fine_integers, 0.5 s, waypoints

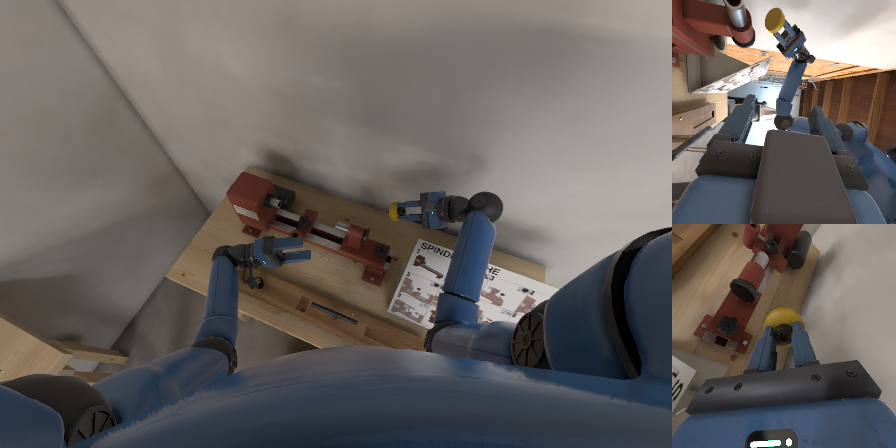R 508 -265 1030, 47 61 -64, 81 -1 58, 25. L 434 35 1016, -9 -98 17, 0 17 98, 78. Base. Camera 97 -10 1718, 50 -7 -86, -14 -99 0
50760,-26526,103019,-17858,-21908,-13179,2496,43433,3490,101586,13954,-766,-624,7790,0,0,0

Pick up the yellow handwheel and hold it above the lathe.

48487,-17056,105634,-12613,-23508,-15340,0,43260,3751,102334,13191,-409,-551,7790,12,-3,-1
